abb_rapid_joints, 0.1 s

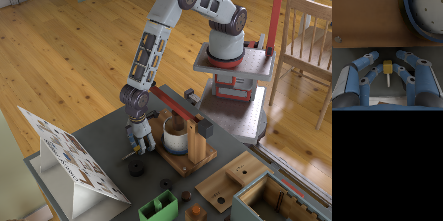R joints 20 47 95 0 38 -76, 850 -209 24, 0 0 -100, 56 83 0, 38, tips 18 -27 146, 18 27 147, -18 16 149, -18 -17 149. Torso joints 404. Base. Camera 1705 223 1087, -69 -26 -68, -30 95 -5
MoveAbsJ [20.2,46.9,94.6,-0.3,38.3,-75.8], vmax, fine, tool0;
g_MoveTo 38.1;
Set_thumb [18.3,-27.0,146.1];
Set_index [18.4,27.1,146.6];
Set_middle [-18.4,16.5,149.2];
Set_ring [-18.4,-16.7,149.1];
Set_torso [404.1];
Set_base [0.0,0.0,0.0];

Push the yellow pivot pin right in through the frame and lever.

MoveAbsJ [20.2,43.4,94.6,-0.2,41.8,-75.9], vmax, fine, tool0;
g_MoveTo 38.5;
Set_thumb [18.3,-27.2,146.2];
Set_index [18.4,27.9,145.9];
Set_middle [-18.4,3.3,144.5];
Set_ring [-18.4,-3.8,145.4];
Set_base [0.0,0.1,0.0];
